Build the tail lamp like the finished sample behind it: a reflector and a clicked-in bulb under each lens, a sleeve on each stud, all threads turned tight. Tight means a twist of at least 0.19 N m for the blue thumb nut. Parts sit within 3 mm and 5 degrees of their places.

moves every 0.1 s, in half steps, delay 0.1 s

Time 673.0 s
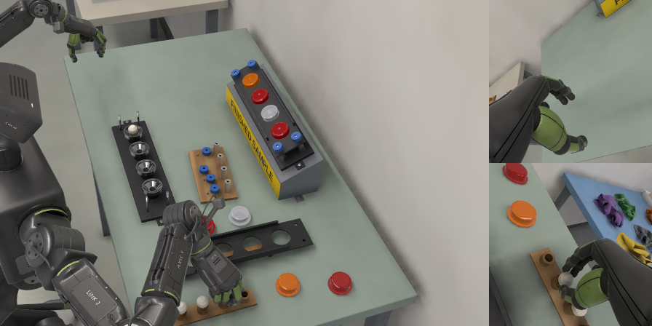C544 R503801459500600500581500441019t515530624i524564625m506564625r490541565l479539558e465760400 L396780651500600500412501452062t515492624i524415625m507415625r490460566l479461560e313771620

R501480503t501515496i499492498m500492498r500500497l501501497
R499460510500498500500t501514496m500492497
R498454537500488500500r500500497l500500498
R495460568500478500500l500500498
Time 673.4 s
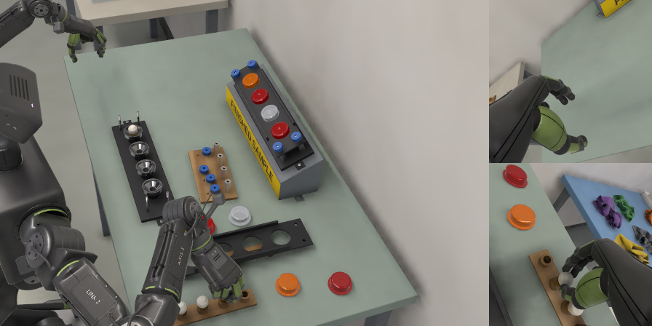C544 R503797460500600500581500442017t515531624i524563625m506563625r490540561l479540555e466758401 L396780651500600500412501452062t515492624i524415625m507415625r490460566l479461560e313771620

R491474592501470498500r500501497l500500498e531432552
R490484602501464498500
R489488604500462500500r500501498l500501499
R489492604500464500500
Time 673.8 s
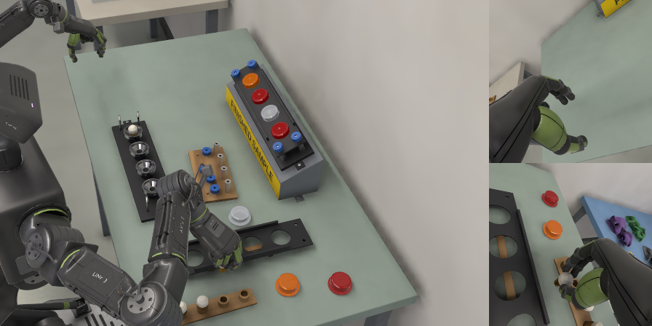C544 R501790478501600500592499460017t515531624i524563625m506563625r490541558l479540552e472745412 L396780651500600500412501452062t515492624i524415625m507415625r490460566l479461560e313771620

R485492604502464501500
R477492604502462501500r500501499l500501499e521458572
R466492598502462501500e515460570
R458492591502464501500e512468567
